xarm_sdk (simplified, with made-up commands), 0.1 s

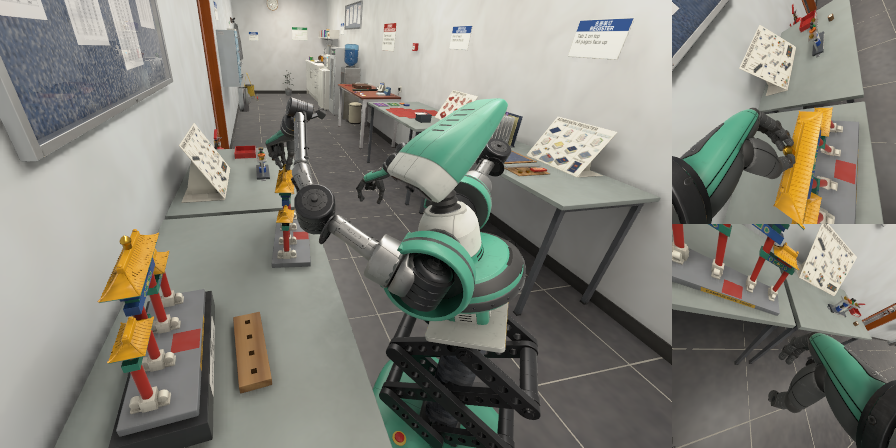R 422 -298 132, 0 0 -100, 100 9 0, 51, tips 15 14 124, 24 80 125, 7 80 125, -10 41 66, -21 39 59. L 649 -59 301, -1 -1 -100, -96 29 1, 11, tips 15 -33 125, 24 -58 126, 6 -59 125, -10 -43 56, -22 -42 51. Base. Camera 33 786 672, 38 -78 -50, -89 -46 3
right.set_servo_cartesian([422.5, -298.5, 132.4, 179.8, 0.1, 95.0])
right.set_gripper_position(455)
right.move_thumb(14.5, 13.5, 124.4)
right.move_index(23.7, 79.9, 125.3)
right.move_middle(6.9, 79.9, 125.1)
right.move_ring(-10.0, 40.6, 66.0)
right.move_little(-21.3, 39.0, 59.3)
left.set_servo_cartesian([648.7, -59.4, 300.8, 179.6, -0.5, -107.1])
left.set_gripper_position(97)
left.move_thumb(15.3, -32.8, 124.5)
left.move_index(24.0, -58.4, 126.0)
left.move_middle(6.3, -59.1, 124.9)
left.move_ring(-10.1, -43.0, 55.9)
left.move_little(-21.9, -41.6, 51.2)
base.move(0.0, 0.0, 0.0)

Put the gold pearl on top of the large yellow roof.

right.set_servo_cartesian([422.6, -298.5, 132.6, 179.8, 0.1, 95.0])
right.move_thumb(14.6, 13.4, 124.4)
right.move_index(23.7, 79.8, 125.3)
right.move_middle(6.9, 80.0, 125.0)
right.move_ring(-10.1, 40.6, 66.2)
right.move_little(-20.7, 38.8, 58.5)
left.set_servo_cartesian([649.3, -58.1, 311.3, 179.6, -0.5, -107.1])
left.set_gripper_position(117)
left.move_thumb(15.3, -32.6, 124.3)
left.move_index(24.0, -60.4, 126.0)
left.move_middle(6.3, -61.1, 124.9)
left.move_ring(-10.3, -43.3, 55.8)
left.move_little(-21.5, -41.6, 51.2)
base.move(0.1, -0.1, 0.0)
